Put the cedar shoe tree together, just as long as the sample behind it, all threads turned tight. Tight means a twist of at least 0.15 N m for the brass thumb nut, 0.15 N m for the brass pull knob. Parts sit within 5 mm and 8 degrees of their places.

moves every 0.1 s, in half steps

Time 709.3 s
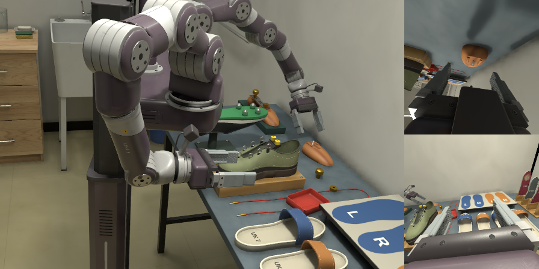C526 R538618460596507528529493405094e473548425 L623666621531575441588501548094e560579626

hold
hold
L501498502
hold
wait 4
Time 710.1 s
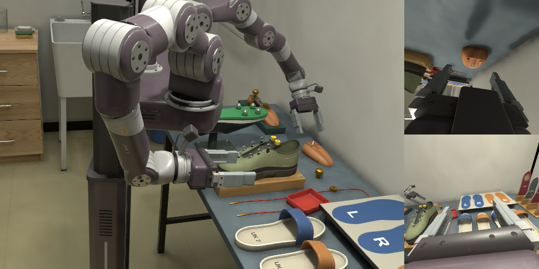C526 R538618460596507528529493405094e473548425 L624666621530576442589500546094e560582625

L500498500
hold
L500498500
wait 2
L503504497
L507510492
L512520482
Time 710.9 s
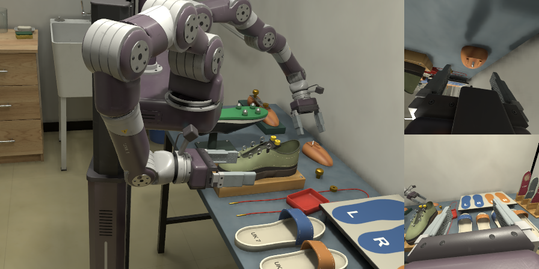C526 R538618460596507528529493405094e473548425 L625667620530575442589500546094e560583625

L515530476
L517540470
L517544470
L512540477
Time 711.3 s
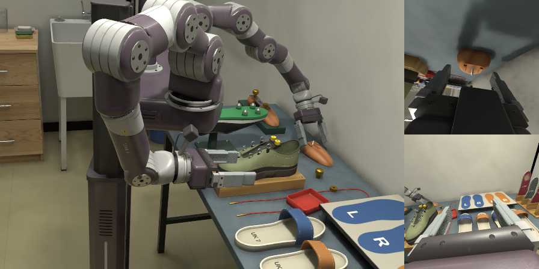C526 R538618460596507528529493405094e473548425 L628676614530576442589501546094e562593621

L506534484
L503522492
L501512497
L500506500
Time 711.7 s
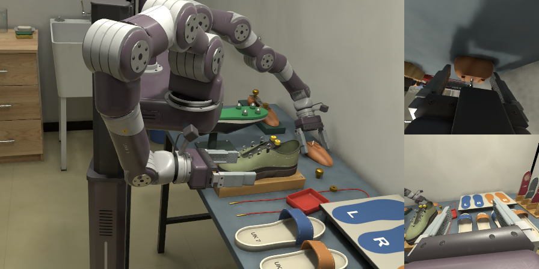C526 R538618460596507528529493405094e473548425 L630681612530575442589500546094e561600619

hold
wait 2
L500498500500500500460
L500498500500500500460
L498498501500500500460
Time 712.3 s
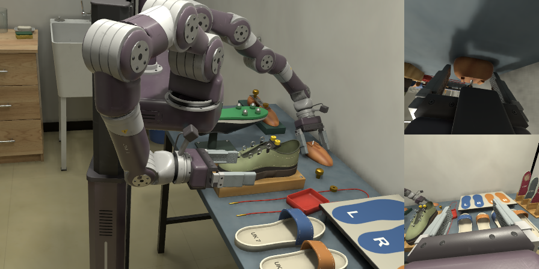C526 R538618460596507528529493405094e473548425 L630681612530575442589500546094e561600619

hold
hold
hold
L500500500500500500460
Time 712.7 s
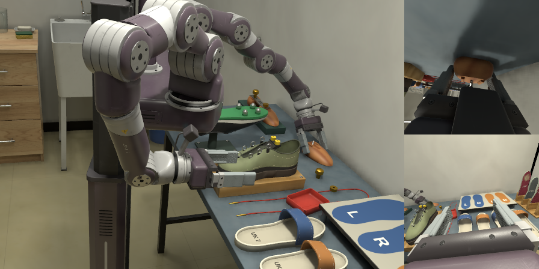C526 R538618460596507528529493405094e473548425 L630681612530575442589500546078e561600619

L500500500500500500490
L500498500500500500490
L498492501500500500490e503478503
L497482503500498500500
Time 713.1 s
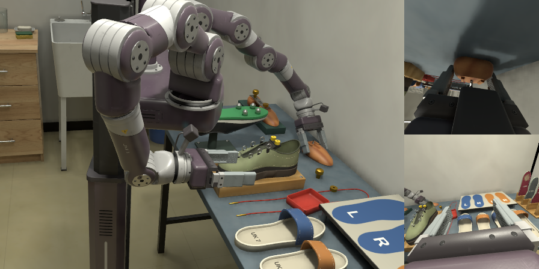C526 R538618460596507528529493405094e473548425 L630680612530576442588500547078e562598619

L493472508502490504500
L484464514501484508500
L475460522500478511500
L469460529502470514500
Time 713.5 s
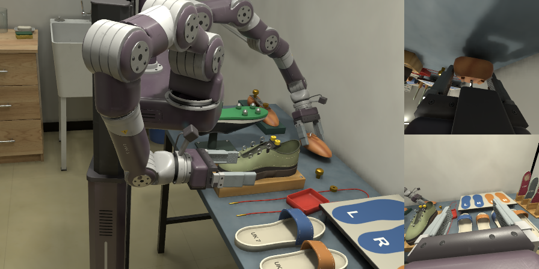C526 R538618460596507528529493405094e473548425 L626673616534578448580505560078e562584621

L465458533503464516500
L460456538504460518500
L451454546503454521500
L444452556503448521500
